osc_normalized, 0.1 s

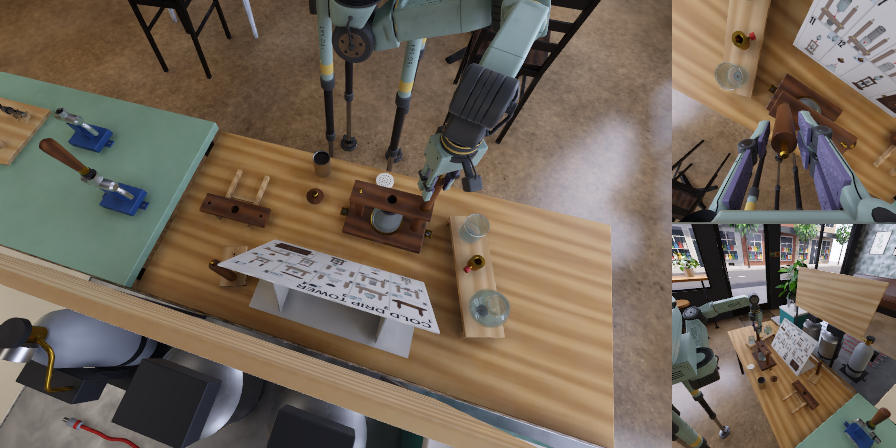R 593 286 254, 0 0 -100, 55 -84 0, 35. Base. Camera 968 213 843, -36 -15 -92, -32 95 -3

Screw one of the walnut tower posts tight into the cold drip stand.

[0.000, 0.000, 0.000, 0.000, -0.001, 0.320, 0.41, 0.000, 0.000, 0.000]
